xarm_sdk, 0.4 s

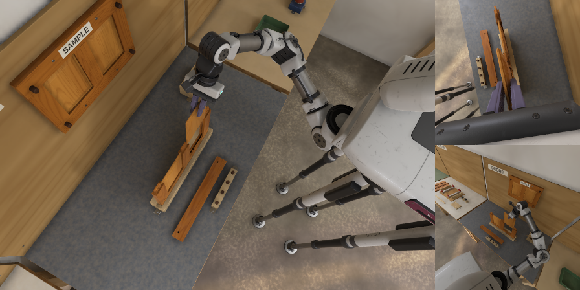R 644 300 390, -6 38 -92, 98 18 1, 14. Base. Camera 386 633 1143, 16 -35 -92, -78 -61 9
arm.set_servo_cartesian([644.3, 299.5, 390.4, 179.5, -22.5, 100.3])
arm.set_gripper_position(105)
base.move(0.0, 0.0, 0.0)

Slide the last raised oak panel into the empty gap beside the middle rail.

arm.set_servo_cartesian([645.9, 299.3, 381.9, 179.8, -22.4, 100.1])
arm.set_gripper_position(4)
base.move(-0.1, 0.2, 0.0)
